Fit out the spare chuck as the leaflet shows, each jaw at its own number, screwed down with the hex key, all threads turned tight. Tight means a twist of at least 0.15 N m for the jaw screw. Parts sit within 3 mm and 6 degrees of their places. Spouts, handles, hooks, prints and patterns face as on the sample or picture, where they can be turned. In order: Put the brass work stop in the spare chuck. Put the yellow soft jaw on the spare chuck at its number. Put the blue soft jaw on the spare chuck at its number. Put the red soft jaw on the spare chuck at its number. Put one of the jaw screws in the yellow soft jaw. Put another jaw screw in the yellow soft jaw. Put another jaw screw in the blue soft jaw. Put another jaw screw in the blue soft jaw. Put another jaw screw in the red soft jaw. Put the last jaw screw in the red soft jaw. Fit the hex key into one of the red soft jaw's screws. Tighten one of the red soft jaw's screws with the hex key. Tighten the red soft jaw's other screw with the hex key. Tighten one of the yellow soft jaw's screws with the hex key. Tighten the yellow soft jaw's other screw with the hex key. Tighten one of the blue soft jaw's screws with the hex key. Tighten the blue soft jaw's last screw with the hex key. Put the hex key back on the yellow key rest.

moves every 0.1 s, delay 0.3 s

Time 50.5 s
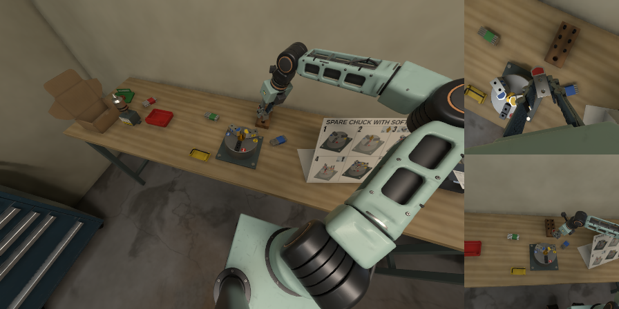C556 R536625392488596526591500541030e601550308

hold
R497497496500502500500
R492495492501505500500
R485491485501509500500
R479489479501512500500
R474488474501515500500e485475495
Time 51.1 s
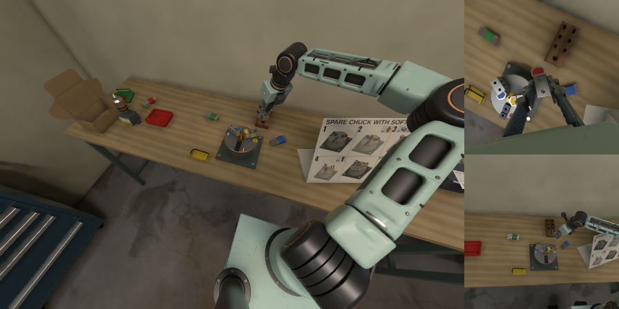C556 R535625392489596526592500540030e601549307

R470487470502517500500e480473495
R469489469502517500500e477472495
R470494469502518500500e474473497
R471501471503518501500e472477500
R472509473504518501500e470481503
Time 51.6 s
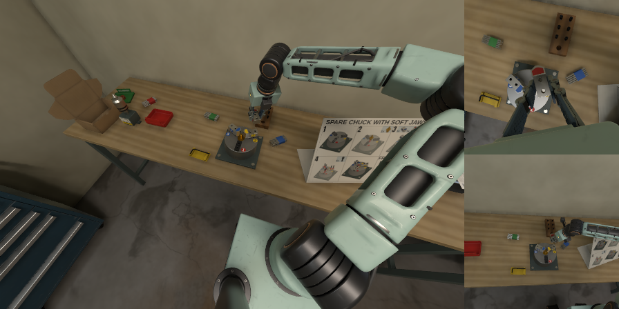C556 R524620380496595531599499516030e594537304

R477519477503516501500e470488508
R482526483503514501500e472495512
R489529489503511501500e478502514
R494525494502508501500
R498517497
